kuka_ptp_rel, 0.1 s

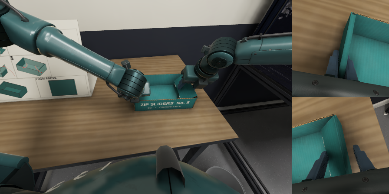R joints 114 36 -118 108 85 -55 64, 514 -107 849, 40 17 -90, 20 -98 -9, 55. L joints 113 25 -122 123 -122 76 -60, 466 111 823, 62 15 -77, 25 -97 1, 10. Torso joints 248. Base. Head 8 46. Camera 108 12 1177, 69 10 -71, 14 -99 0

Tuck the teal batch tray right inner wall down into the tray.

R: PTP_REL {A1 0.07, A2 -0.27, A3 -0.27, A4 0.25, A5 -0.56, A6 -0.26, A7 0.58}
R: GRIP(55.1)
L: GRIP(8.1)
